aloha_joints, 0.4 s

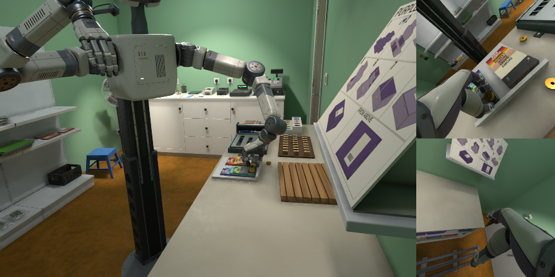R joints 73 72 -36 124 -101 99 -136, 456 -326 524, 0 0 -100, 100 0 0, 96, tips 15 -12 123, 21 106 124, 4 106 125, -13 107 122, -28 104 102. L joints 68 43 -110 70 -65 77 41, 429 307 56, 0 1 -100, 92 40 0, 30, tips 15 -24 124, 24 -69 125, 6 -69 125, -10 -40 66, -21 -39 59. Torso joints 915. Base. Camera 1233 -605 559, -74 60 -29, 64 77 -5
[1.185, 0.759, -1.924, 1.222, -1.132, 1.351, 0.719, 0.32, 0.015, -0.024, 0.124, 0.024, -0.069, 0.125, 0.006, -0.069, 0.125, -0.010, -0.040, 0.066, -0.021, -0.039, 0.059, 1.267, 1.258, -0.625, 2.163, -1.771, 1.726, -2.381, 1.00, 0.015, -0.012, 0.123, 0.021, 0.106, 0.124, 0.004, 0.106, 0.125, -0.013, 0.107, 0.122, -0.028, 0.104, 0.102, 0.915, 0.000, 0.000, 0.000]

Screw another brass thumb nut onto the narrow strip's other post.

[1.146, 0.829, -1.872, 1.232, -1.038, 1.248, 0.878, 0.32, 0.015, -0.023, 0.124, 0.024, -0.069, 0.125, 0.006, -0.069, 0.125, -0.010, -0.040, 0.066, -0.021, -0.039, 0.060, 1.266, 1.259, -0.626, 2.161, -1.772, 1.725, -2.383, 1.00, 0.015, -0.012, 0.123, 0.021, 0.106, 0.124, 0.004, 0.106, 0.125, -0.013, 0.107, 0.122, -0.028, 0.104, 0.102, 0.915, 0.000, 0.000, 0.000]
